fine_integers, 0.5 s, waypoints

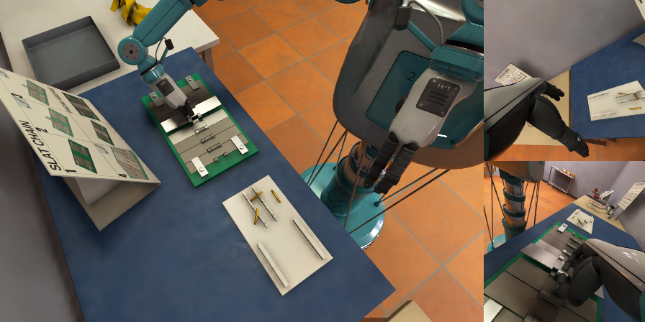R 251 -563 37, -26 10 -96, 46 89 -3, 1, tips 18 35 106, 18 56 108, 6 45 63. L 341 -58 322, 0 0 -100, -100 0 0, 96, tips 15 12 123, 21 -106 124, 4 -106 125. Base. Camera 644 -133 702, -42 -26 -87, -50 87 -2
25067,-56323,3683,-6887,-27732,-544,81,1755,3454,10636,1849,5597,10844,630,4475,6297,34143,-5797,32153,-22218,22207,16,9600,1519,1201,12309,2119,-10568,12423,408,-10622,12529,0,0,0

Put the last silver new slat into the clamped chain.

25147,-56229,1927,-6882,-27764,-562,0,1930,4997,9738,2245,4007,9651,628,4427,6361,34162,-5776,32224,-22216,22208,16,9600,1520,1201,12309,2119,-10568,12423,408,-10622,12529,-8,44,-3
